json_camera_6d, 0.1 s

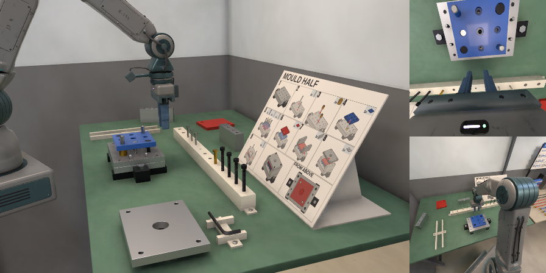R -119 -38 1145, 3 96 28, -32 -26 91, 26. Base. Camera 1263, -3 -96 -29
{"arm": {"position": [-0.119, -0.038, 1.145], "rotation": [-0.948, 0.116, -0.297, -0.317, -0.261, 0.912], "gripper": 0.026}, "base": [0.000, 0.000, 0.000]}

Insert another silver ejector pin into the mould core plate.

{"arm": {"position": [-0.070, -0.051, 1.175], "rotation": [-0.948, 0.122, -0.294, -0.317, -0.266, 0.910], "gripper": 0.026}, "base": [0.000, 0.000, 0.000]}
